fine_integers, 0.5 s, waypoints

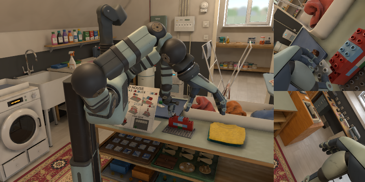R 435 -357 441, 0 0 -100, 100 0 0, 81, tips 13 -10 103, 18 89 104, 3 90 105, -11 90 102. L 374 365 95, 0 -1 -100, -38 -92 1, 17, tips 14 -19 91, 14 -58 92, 6 -38 54, -8 -35 48. Base. Camera 311 -975 701, -12 94 -31, 99 12 -2
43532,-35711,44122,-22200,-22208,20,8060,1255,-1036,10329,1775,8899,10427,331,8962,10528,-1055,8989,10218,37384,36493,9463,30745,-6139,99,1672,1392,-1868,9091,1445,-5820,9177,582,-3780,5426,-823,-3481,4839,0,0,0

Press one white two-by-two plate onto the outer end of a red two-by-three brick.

43504,-35697,44135,-22200,-22208,41,8060,1251,-1032,10330,1776,8897,10428,329,8961,10529,-1056,8988,10219,37463,36654,9480,30751,-6139,106,167,1377,-2143,8939,1513,-5319,9025,582,-3781,5417,-821,-3484,4831,-13,3,-1
